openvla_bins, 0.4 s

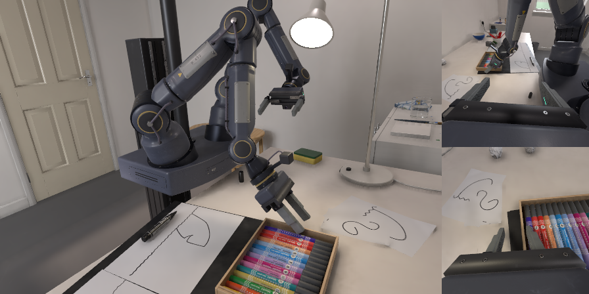R 194 180 661, 64 77 -10, -51 32 -80, 46. L 188 -120 920, -48 64 -59, -82 -10 56, 110. Camera 1179, -7 -94 -34

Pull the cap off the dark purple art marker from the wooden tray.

125 129 123 128 128 128 107 128 128 128 128 128 128 255
